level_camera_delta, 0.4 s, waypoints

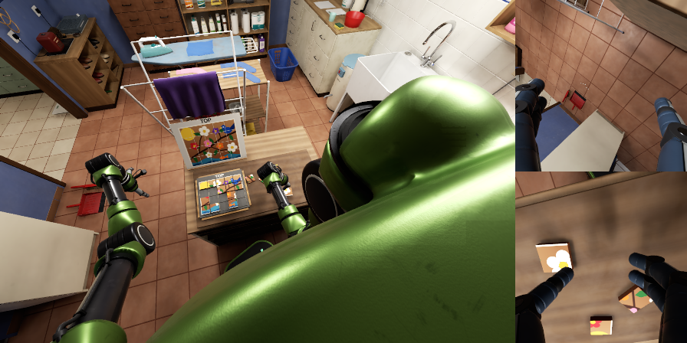R 112 914 384, -2 100 0, -99 -2 -12, 66, tips 0 -42 145, 12 41 146, -12 41 146. L -592 773 358, -29 88 38, 52 48 -70, 126, tips 0 75 145, 12 -74 147, -12 -74 147. Base. Head -37 61. Camera 987, 0 88 48, 100 0 0

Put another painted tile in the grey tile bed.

R571525507501503498501t500500500i500500500m500500500 L500500500 B500500500 E500500
